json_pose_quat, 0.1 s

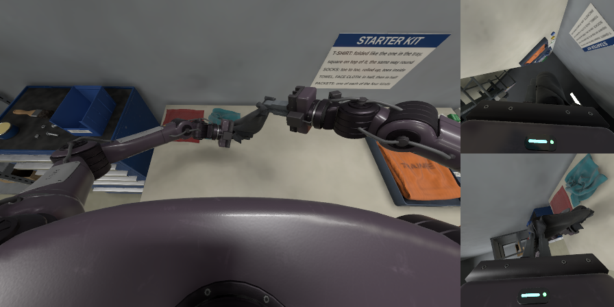R 447 -116 472, 56 72 -40, -25 -31 -92, 7. L 487 -76 251, 1 -97 -25, 66 -18 73, 5. Base. Head 0 63. Camera 119 -2 814, 45 0 -89, 0 -100 0
{"right": {"position": [0.447, -0.116, 0.472], "rotation": [0.517, -0.791, 0.274, -0.176], "gripper": 0.007}, "left": {"position": [0.487, -0.076, 0.251], "rotation": [0.574, 0.738, 0.285, -0.213], "gripper": 0.005}, "base": [0.000, 0.000, 0.000], "head": [-0.001, 1.100]}

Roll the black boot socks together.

{"right": {"position": [0.445, -0.114, 0.470], "rotation": [0.517, -0.791, 0.273, -0.177], "gripper": 0.000}, "left": {"rotation": [0.555, 0.713, 0.341, -0.260], "gripper": 0.004}, "head": [0.001, 1.099]}
